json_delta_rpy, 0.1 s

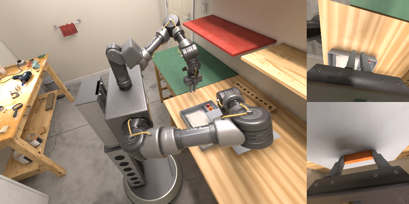R 606 -116 103, 52 8 -85, -15 99 0, 80. L 442 191 138, -1 0 -100, 99 14 -1, 15. Base. Camera 155 -582 860, 1 72 -70, 97 -16 -16

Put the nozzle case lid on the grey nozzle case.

{"right": {"position": {"x": -12.9, "y": 8.3, "z": -0.1}, "grip": 0.55}}
